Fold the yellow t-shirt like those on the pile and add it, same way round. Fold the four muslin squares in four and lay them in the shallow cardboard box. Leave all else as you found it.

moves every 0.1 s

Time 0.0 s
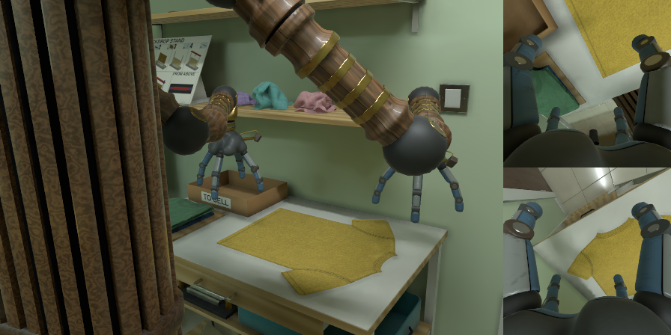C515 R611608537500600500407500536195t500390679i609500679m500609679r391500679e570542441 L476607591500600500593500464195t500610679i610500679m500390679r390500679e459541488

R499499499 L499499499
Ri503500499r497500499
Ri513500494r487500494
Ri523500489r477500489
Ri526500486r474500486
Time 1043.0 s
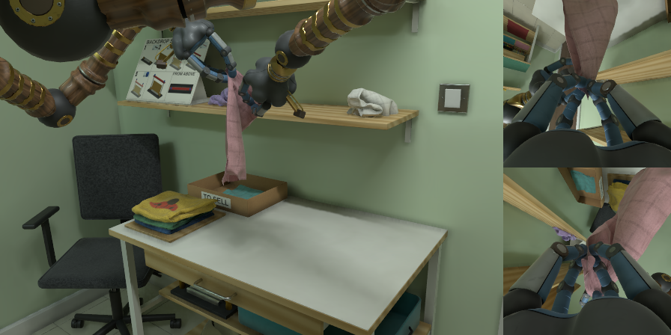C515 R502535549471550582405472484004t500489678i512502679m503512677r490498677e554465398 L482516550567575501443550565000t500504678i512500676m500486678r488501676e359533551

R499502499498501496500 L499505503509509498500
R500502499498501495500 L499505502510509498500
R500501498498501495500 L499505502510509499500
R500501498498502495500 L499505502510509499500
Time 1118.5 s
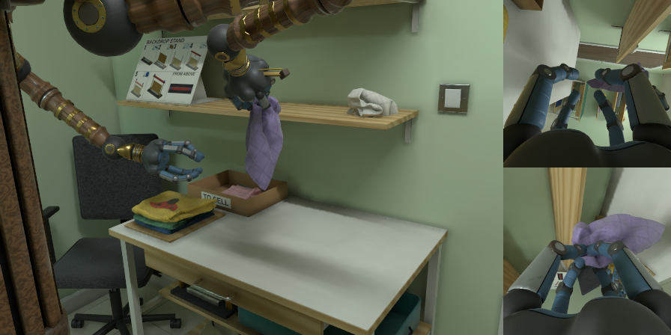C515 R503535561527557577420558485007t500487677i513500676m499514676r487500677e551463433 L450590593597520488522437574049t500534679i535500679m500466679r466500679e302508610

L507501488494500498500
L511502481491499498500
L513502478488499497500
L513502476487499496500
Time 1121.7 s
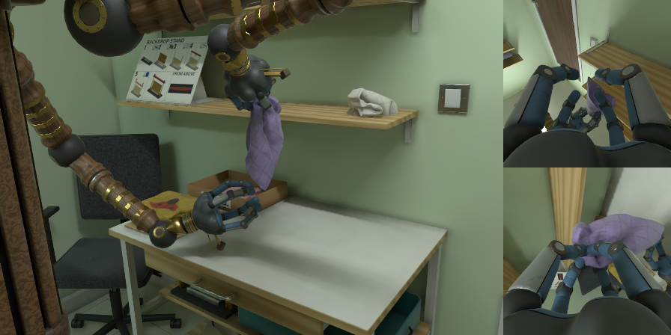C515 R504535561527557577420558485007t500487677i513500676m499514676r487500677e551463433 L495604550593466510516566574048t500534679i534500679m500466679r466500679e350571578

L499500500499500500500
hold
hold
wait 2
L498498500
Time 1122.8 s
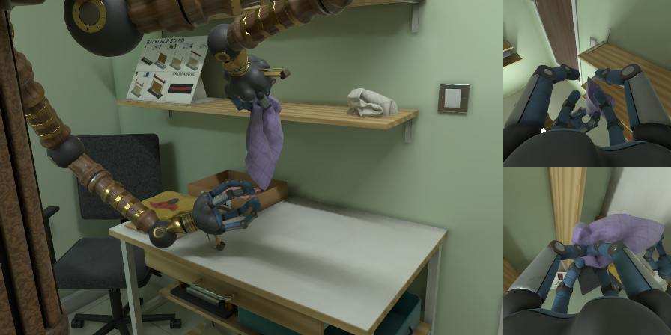C515 R504535561527557577420558485007t500487677i513500676m499514676r487500677e551463433 L495604550593466511516566573048t500534679i534500679m500466679r466500679e350571578

L503496500
L505493500
L507491501
L508491501
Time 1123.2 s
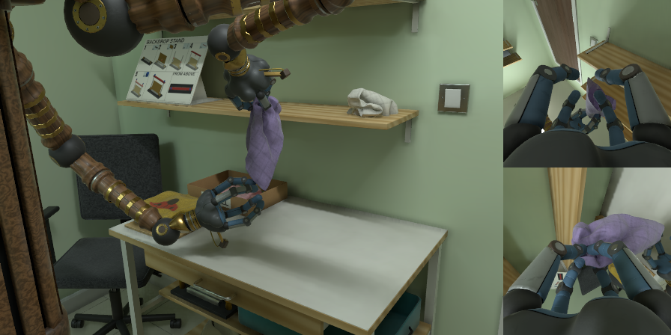C515 R504535561527557577420558485007t500487677i513500676m499514676r487500677e551463433 L498602550593466511516566573048t500534679i534500679m500466679r466500679e351570579

L508491500
L508491500
L508492501
L507492501
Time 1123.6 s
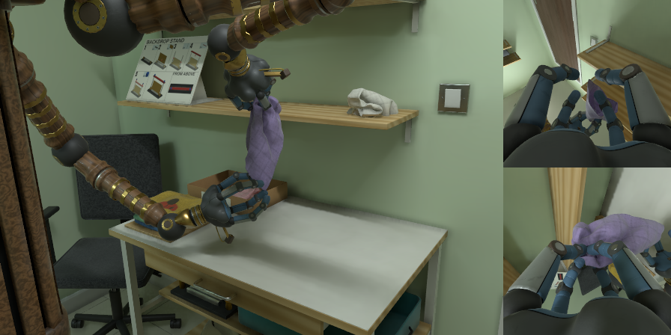C515 R504535561527557577420558485007t500487677i513500676m499514676r487500677e551463433 L502598551593466510516567573048t500534679i534500679m500466679r466500679e353570579

L505493501
L504495500
L502496500
hold
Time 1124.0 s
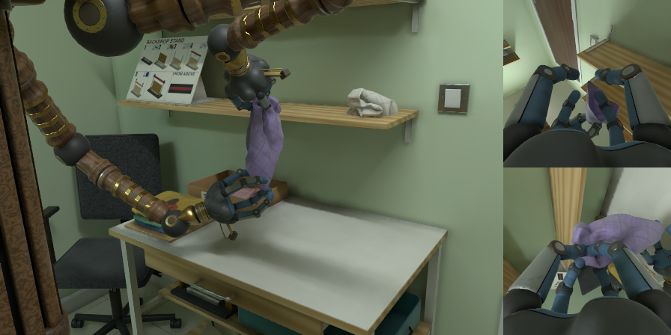C515 R504535561527557577420558485007t500487677i513500676m499514676r487500677e551463433 L504596551593466510516567573048t500534679i534500679m500466679r466500679e355570579

L499499500
L499499500
hold
Lt500497500i497500500m500503500r503500500
L499498500t500496499i495500498m500505498r505500498
L499497500500499499500t500498500i497500500m500502500r503500500
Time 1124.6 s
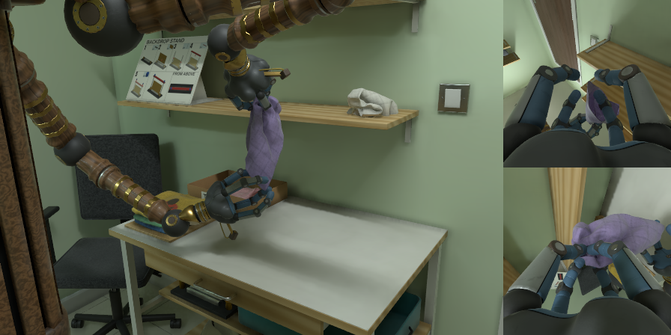C515 R504535561527557577420558485007t500487677i513500676m499514676r487500677e551463433 L505596551593466511516567573043t500532679i531500679m500469679r468500679e355570579

L498496501t500499499i498500499m500502499r502500499
L498496500t500494497i491500496m500509496r509500496
L499497500t500498500i499500500m500501500r501500500
L499497500t500498502i498500502m500501502r502500502
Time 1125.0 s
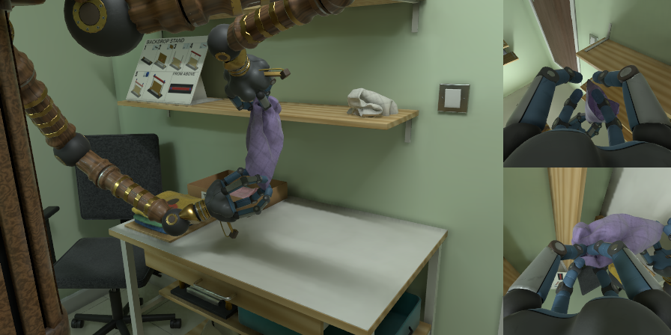C515 R504535561527557577420558485007t500487677i513500676m499514676r487500677e551463433 L505595551593465511516566573033t500528677i526500676m500474676r474500676e355570579

L499496500t500499502m500499503
L499496500t500496501i497500501m500503501r503500501
Lt500497499i498500499r503500499
Lt500493497i490500496m500509496r510500496
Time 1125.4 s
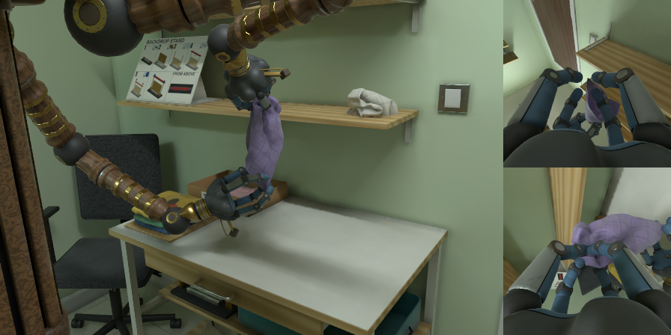C515 R504535561527557577420558485007t500487677i513500676m499514676r487500677e551463433 L505594551593465511516566573031t500525679i525500679m500474679r475500679e354569579

L498499500t500497500i497500500m500502500r503500500
Lt500497501i497500501m500504501r503500501
Lt500499500i499500500m500502500r501500500
Lt500491495i486500493m500515493r514500493
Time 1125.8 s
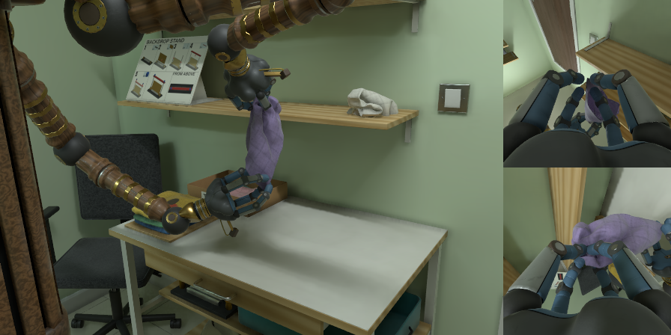C515 R504535561527557577420558485007t500487677i513500676m499514676r487500677e551463433 L505594551593465511516566573022t500521679i521500679m500479679r479500679e354569579

Lt500496500i497500500m500504500r503500500
Lt500498500i497500499m500503499r503500499
Lt500492496i488500493m500512493r512500493
Lt500483489i475500483m500525483r525500483
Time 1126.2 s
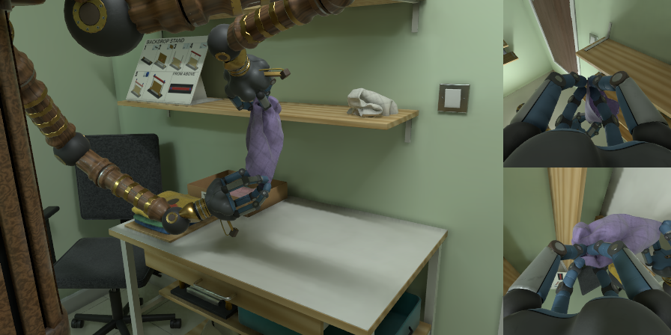C515 R504535561527557577420558485007t500487677i513500676m499514676r487500677e551463433 L505594551593465511516566573007t500514676i513500675m501487675r487501675e354569579

Lt500484490m499523484r523499484
Lt500485490i476500484m498523484r523498484
Lt500485490m498523484r523498484
Li476500483
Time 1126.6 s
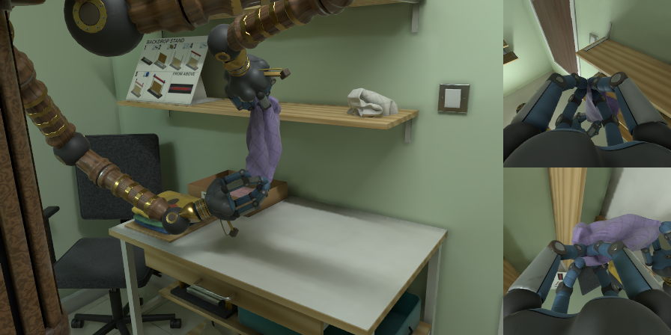C515 R504535561527557577420558485007t500487677i513500676m499514676r487500677e551463433 L505594551593465511516566573002t500512675i511500674m502490674r490502674e354569579

hold
hold
hold
Lm498523483
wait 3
R505500496 L495495502500500503500
R514501492501499499500 L490491503500500506500
R521503488503498499500 L485486505499500508500
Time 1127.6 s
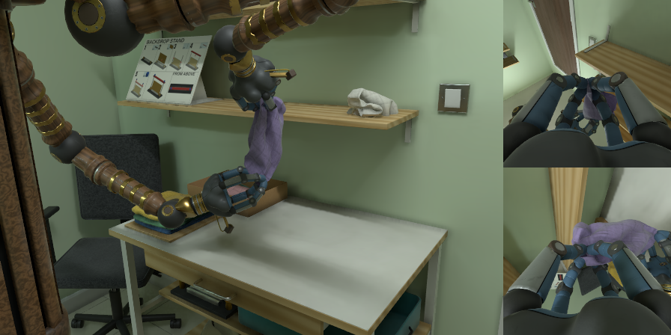C515 R508536559527556578420559485007t500487677i513500676m499514676r487500677e551463429 L502592552595471512511568573002t500512675i511500674m502490674r490502674e350568582

R526504485503497499500 L483482505499501510500
R527505485503497499500 L483480505499501512500
R526506487503497499500 L483480505499500512500
R522508489503497499500 L485479505499500511500
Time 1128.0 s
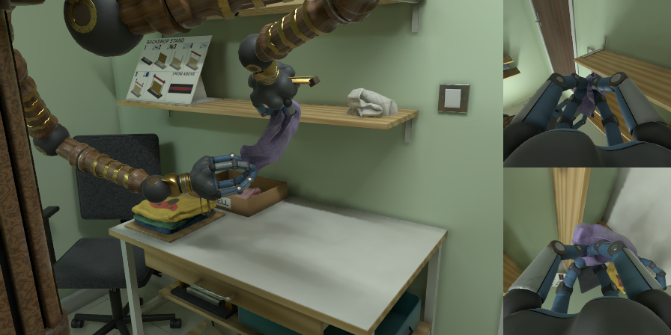C515 R520538553524552582422560484007t500487677i513500676m500514676r487500677e548466410 L495584555599489512499570571002t500512675i511500674m502490674r490502674e336563587

R518508491504498499500 L487477505499501511500
R515509492504498499500 L488476504499501512500
R513509493503498499500 L489476503499500512500
R512510493503498499500 L489475503499500512500
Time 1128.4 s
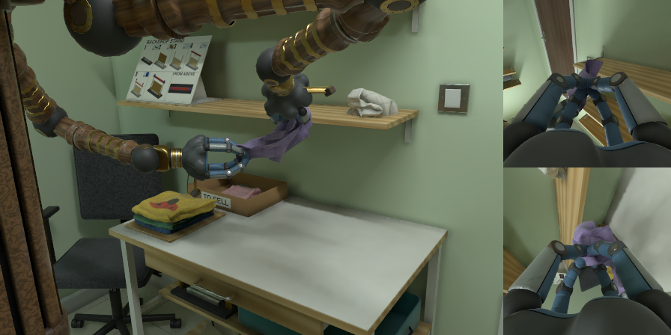C515 R528543550522548585423562485007t500487677i513500676m500514676r487500677e546474399 L490574556599508511487570570002t500512675i511500674m502490674r490502674e332550598

R510512493503498499500 L489473504498500513500
R509512494503498499500 L490472504498500513500
R508513495503498499500 L492473502499500513500
R506513496503498499500 L494472502499500513500
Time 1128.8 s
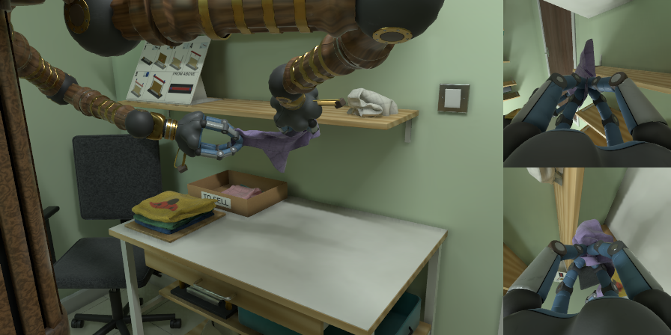C515 R532549548520544588424564485006t500487677i513500676m500514676r487500677e543483391 L486563557596528511473568568002t500512675i511500674m502490674r490502674e339525613

R505512497503498499500 L495472502499500513500e526432522
R502511498 L497472501499500513500e528429517
R500510499502499499500 L498472500499500513500e527428511
R498509499 L499472500499500513500
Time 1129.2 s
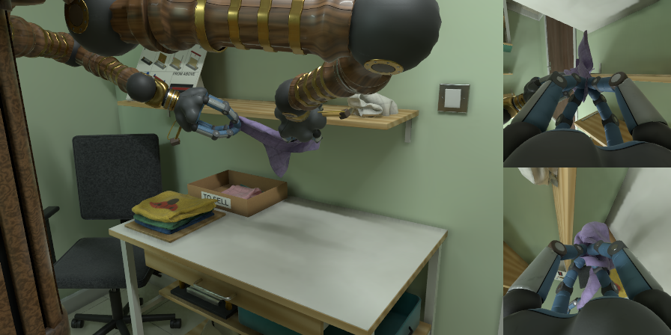C515 R534554548518540590425565486006t500487677i513500676m500514676r487500677e541492387 L485551558588546510460562567002t500512675i511500674m502490674r490502674e350495620

R498509499501499500500 L500472500498500513500
R499509500502498500500 L500472500498500513500
R499508500 L500473501499500513500
R498507499 L500475501499500512500
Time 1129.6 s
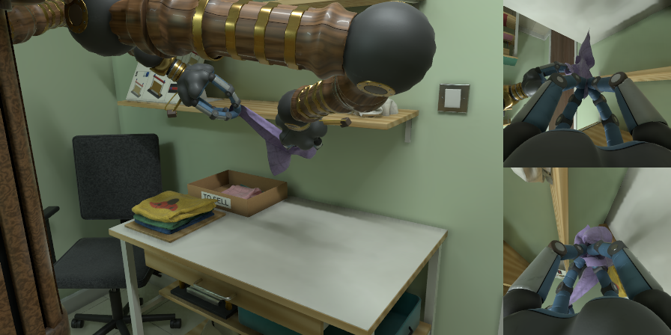C515 R534558548516538591425565486006t500487677i513500676m500514676r487500677e539499386 L486540558577563509448555566002t500512675i511500674m502490674r490502674e358463619

R498506499501499499500 L500477501499500510500e509449486
R499504500 L500482501499500508500e504470491
R499502500 L499488501499500505500t500485490e501485495
L498494502500500502500e500494498
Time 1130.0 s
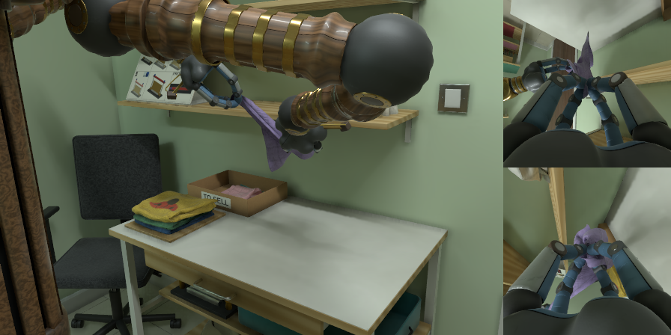C515 R533560548515538591426565486006t500487677i512500676m499514676r487500677e538502385 L486534558570571508443550565002t500512675i511500674m502490674r490502674e361448614

Le500499500
L497499501500500500500
Lr523498483
hold
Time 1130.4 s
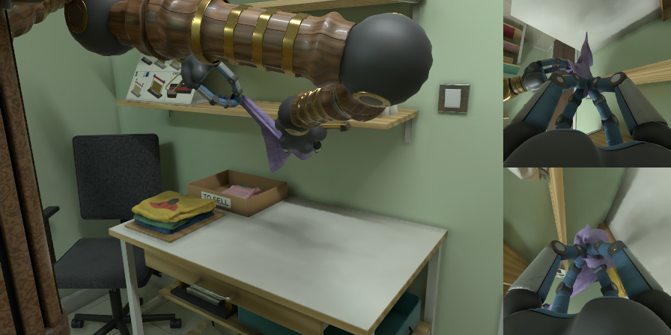C515 R533560548515538591426565486006t500487677i512500676m499514676r487500677e538502385 L486534559570571508442550565002t500512675i511500674m502490674r490502674e361446614

hold
hold
hold
hold
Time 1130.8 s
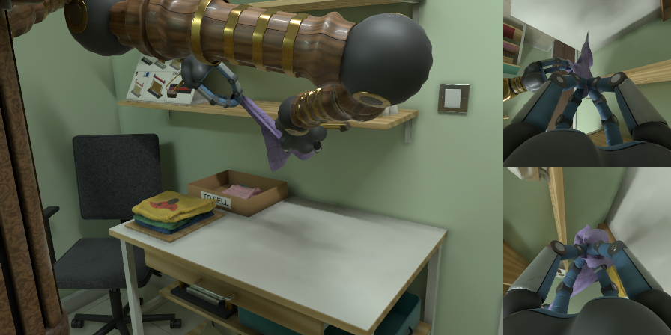C515 R533560548515538591426565486006t500487677i512500676m499514676r487500677e538502385 L486534559570571508442550565002t500512675i511500674m502490674r490502674e361446614

hold
hold
hold
hold
